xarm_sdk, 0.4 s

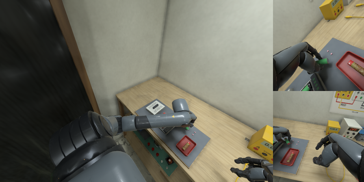R 481 -68 190, 0 47 -88, 98 -16 -9, 16, tips 17 24 123, 25 69 125, 6 44 75, -13 40 67. L 586 176 72, -2 0 -100, -97 25 2, 4, tips 16 -32 123, 25 -61 126, 6 -45 64, -14 -43 56. Base. Camera 102 69 654, 47 62 -62, 80 -60 0
right.set_servo_cartesian([481.2, -68.0, 190.1, -174.4, -27.8, 78.3])
right.set_gripper_position(137)
right.move_thumb(16.9, 24.3, 123.3)
right.move_index(25.5, 68.8, 125.4)
right.move_middle(5.6, 43.8, 74.9)
right.move_ring(-13.1, 40.2, 66.8)
left.set_servo_cartesian([586.3, 176.1, 71.5, 178.6, -0.2, -104.6])
left.set_gripper_position(36)
left.move_thumb(16.3, -32.2, 123.3)
left.move_index(24.7, -60.7, 125.6)
left.move_middle(5.6, -44.8, 63.6)
left.move_ring(-13.6, -42.7, 56.2)
base.move(0.0, 0.0, 0.0)

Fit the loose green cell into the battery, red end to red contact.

right.set_servo_cartesian([481.2, -68.5, 189.9, -174.4, -27.8, 78.2])
right.move_thumb(16.3, 24.0, 123.4)
right.move_index(25.4, 69.4, 125.2)
right.move_middle(5.6, 43.8, 75.0)
right.move_ring(-13.2, 40.2, 67.1)
left.set_servo_cartesian([563.2, 204.4, 86.4, 177.4, -1.5, -136.0])
left.set_gripper_position(0)
left.move_thumb(18.8, -43.4, 120.2)
left.move_index(23.8, -48.2, 121.4)
left.move_middle(5.6, -45.1, 63.6)
left.move_ring(-13.4, -43.2, 56.1)
